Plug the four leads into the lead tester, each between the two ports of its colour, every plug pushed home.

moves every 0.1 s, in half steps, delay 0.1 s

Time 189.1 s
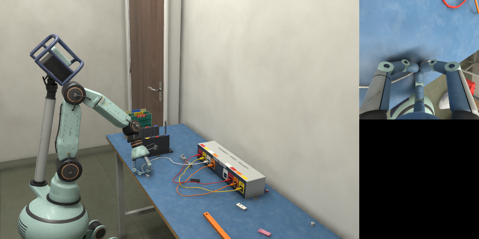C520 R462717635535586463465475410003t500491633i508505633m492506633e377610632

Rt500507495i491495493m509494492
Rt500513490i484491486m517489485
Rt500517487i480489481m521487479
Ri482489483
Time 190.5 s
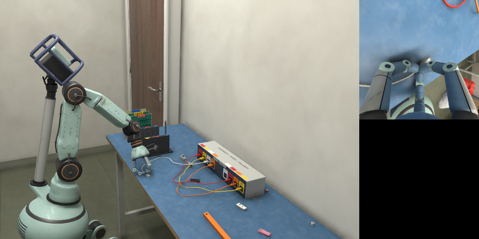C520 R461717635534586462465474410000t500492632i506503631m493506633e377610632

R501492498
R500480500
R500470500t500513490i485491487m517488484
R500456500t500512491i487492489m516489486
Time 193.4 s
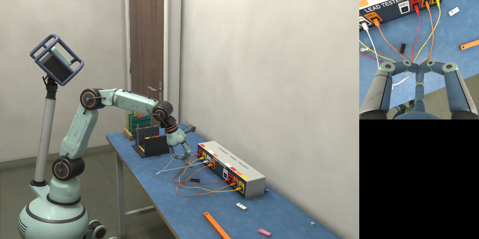C520 R516678603545589505476517405000t500492633i506503631m493506634e407618626

R560546503508440488500
R557550513508442488500
R555554517509442484500
R553554518512442483500
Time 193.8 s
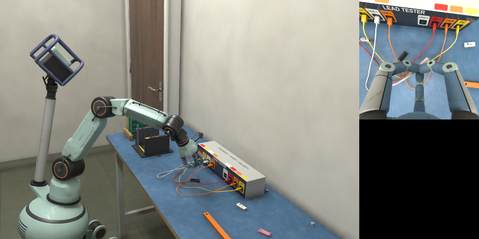C520 R529688605545584530521523405000t500492633i506503631m493506634e422627616

R553552518512444481500
R553550518514446481500
R554548521513450483500
R556548521513458485500
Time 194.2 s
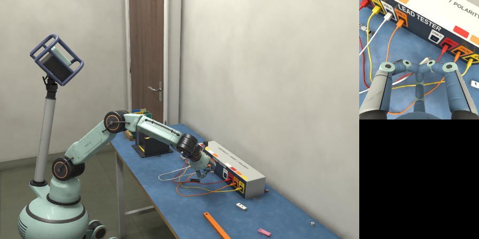C520 R540699610537575555561525425000t500492633i506503631m493506634e439644606

R550544521509476490500
R538534520
R521516513t500515488i482490484m520487480
R507506504500500500500t500512491i486492488m516489485
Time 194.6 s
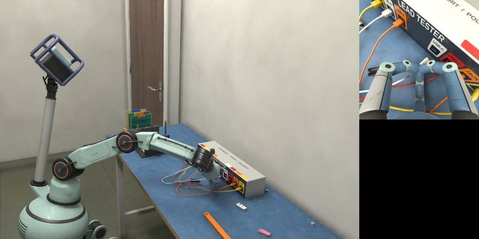C520 R550707615532570564573525437000t500492633i506503631m493506634e448659602

hold
hold
hold
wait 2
R502500501487498496500
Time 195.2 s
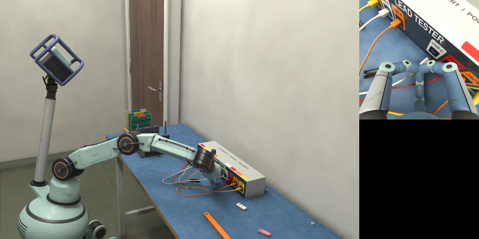C520 R550708615532570564573525437000t500492633i506503632m493506634e448659602

R503500503470496489500
R502498507463496485500t500513490i485491487m517488484
R502498507461496484500t500515488i483490484m519487481
R503498505464496481500t500516486i481489482m521486478
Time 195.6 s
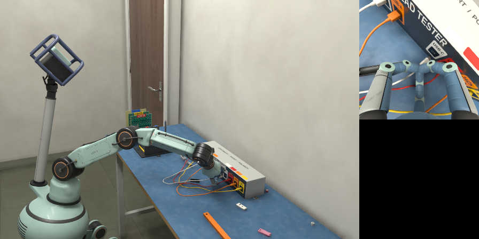C520 R551708615537579549576505435000t500492633i506503632m493506634e444650609

R503498505465496479500t500517486i481489481m522486477
R502500507468496480500
R506502508476496482500
R505502504488498490500t500516487i482489483m520487479
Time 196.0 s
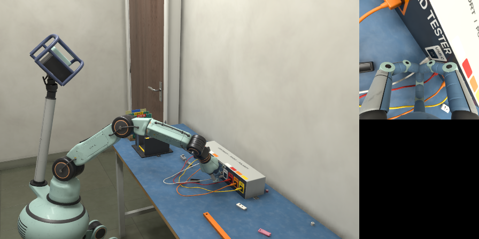C520 R552708616548582531577477440000t500492633i506503632m493506634e438642617

R502500501t500513491i486492488m517489485
R500498500498500499500
Rt500513490
Ri485491487m517488484
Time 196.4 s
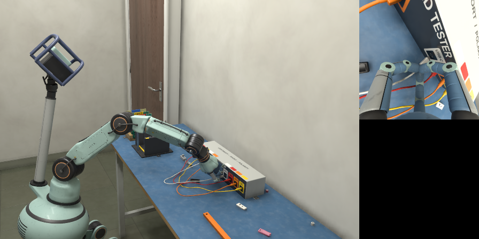C520 R552708616550582528577473442000t500493634i506504632m493506634e438641618

hold
hold
hold
hold
R503502503503504497500
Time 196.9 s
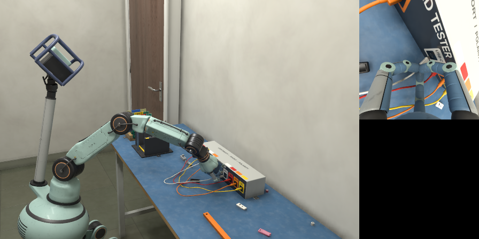C520 R552708616550582528577473442000t500492634i506503632m493506634e438641618

R505502506506506495500
R506500506503504497500
R509500505
R509502505t500514489i484491486m518488483
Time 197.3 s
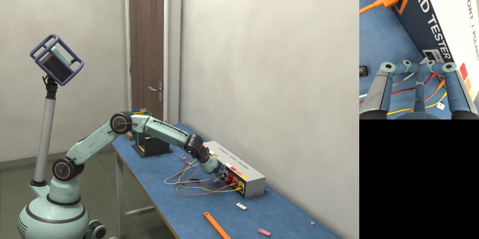C520 R553708617553580528574472439000t500492634i506503632m493506634e438641618

R511500505t500515487i482490483m520487480
Rt500517486i481489481m521486478
Rt500517485i480488480m522485476
hold
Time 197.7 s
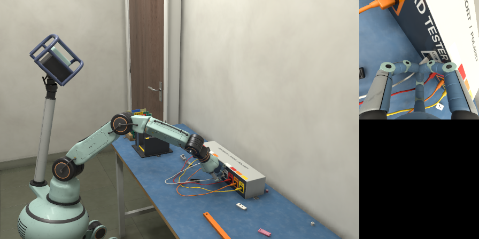C520 R554708618553580528574473439000t500492633i505503632m493506634e438641618

hold
hold
R512502508t500520482i477487475m525484471
R518504510t500521481i476486474m526483470
R522504511
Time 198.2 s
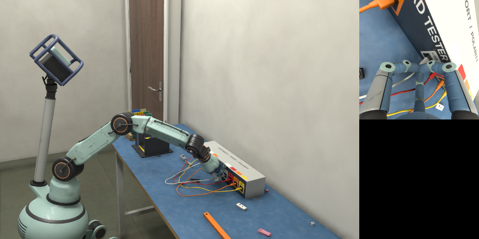C520 R555708618553580528574473439000t500492633i505503632m493506634e439642618

R520504510
R520504510
hold
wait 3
R512504508
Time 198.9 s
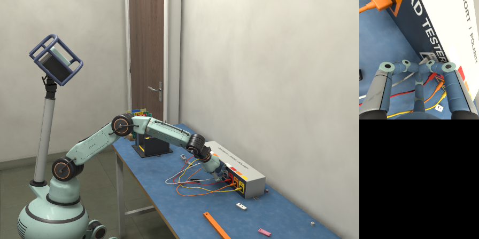C520 R555708618553580528574473439000t500491633i505502632m492505634e439643618

R507504504
R501502502
R498502499
R498502499
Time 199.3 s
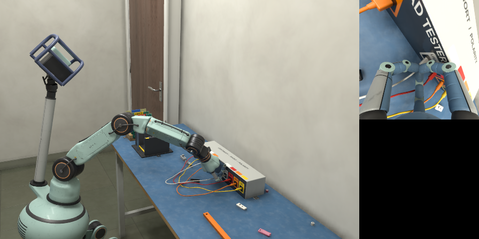C520 R555708618553580529574472439000t500492634i505503632m493505634e438642618

R498502499
Rt500520482i478487476m525484472
Rt500522480i476486473m527483469
Rt500521480
Rt500515486i482489482m520487478
Rt500503494i496497494m506495491
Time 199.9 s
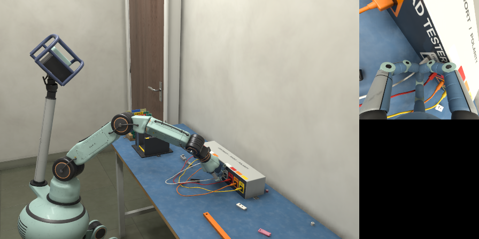C520 R555708618553580529574472439000t500492634i505503632m493506634e438642618

Rt500493499i507504500m495501498
Rt500492499i509505501m493502498
Rt500492500m492503500
Rt500496500i504502501m496502500
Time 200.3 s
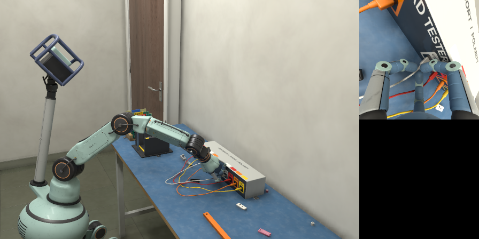C520 R555708618553580529574472439013t500485632i513507632m488507632e438642618

Rt500499500m499501500
Rt500501501m500500501
hold
Rt500501500
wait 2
R485482493t500488500i510506500m490506500
R468458488t500482503i519511506m481511506
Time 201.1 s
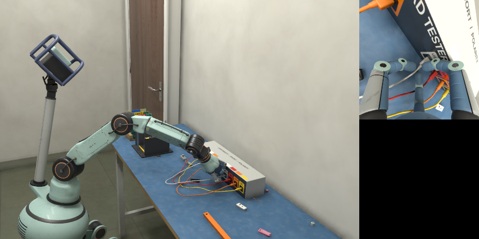C520 R554707617553580528574472439019t500482633i515508632m485509633e437640618

R452432492499500502500t500481506i517510507
R442412497498500506500
R432402504495502509500
R424402510492502512500
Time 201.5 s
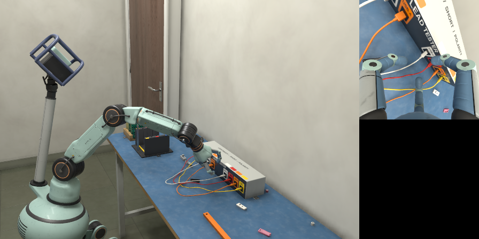C520 R541689616551582527574474439057t500464639i532518639m468518639e426629621

R411414511491502516500i501501500
R400430507491500516500
R393444503492500514500t500499500
R398458500492502514500
